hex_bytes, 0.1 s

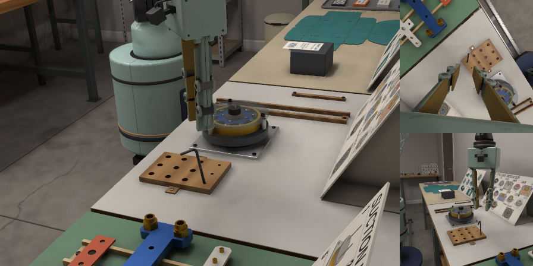R -26 421 963, 0 100 0, -34 0 94, 40. Base. Camera 1413, -3 43 90, 100 6 0

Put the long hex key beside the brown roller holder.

done
